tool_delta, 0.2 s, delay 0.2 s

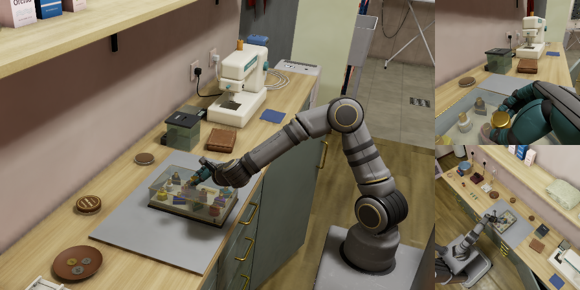R -22 742 1123, -70 68 20, 28 0 96, 24, tips 13 19 105, 20 55 106, 4 56 105. Base. Camera 845, 3 48 88, 100 -6 0

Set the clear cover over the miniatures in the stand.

R505499490500500500521t500490500i500514500m500513500 B500500500
